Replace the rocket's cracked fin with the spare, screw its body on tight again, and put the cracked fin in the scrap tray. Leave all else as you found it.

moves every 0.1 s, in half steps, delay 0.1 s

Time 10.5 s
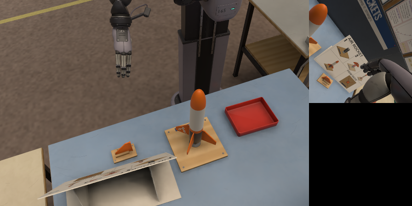C553 R463650403478597501510503401080t513490603i518589604m503590605r489590602e531581455

R414502552513522559500e494488521
R412496563517522562500e492488524
R411490573522524565500e492488524
R420486573526524566500e490488522
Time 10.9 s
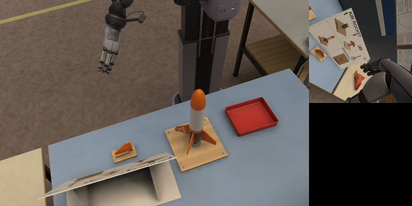C553 R448651411450586510496510401080t513490603i518589604m503590605r489590602e530579458

R437486558528520566500e489490516
R460490527532514565500
R484494501532508563500e482498499
R503488481529508562500e479500496
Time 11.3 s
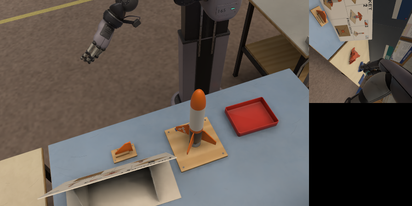C553 R436648421425560528479520404080t513490603i518589604m503590605r489590602e528577461

R514468475511520561500e485500495
R520444476473544556500e499506486
R533432470430564549500e512514474
R560446449395572539500e513520461
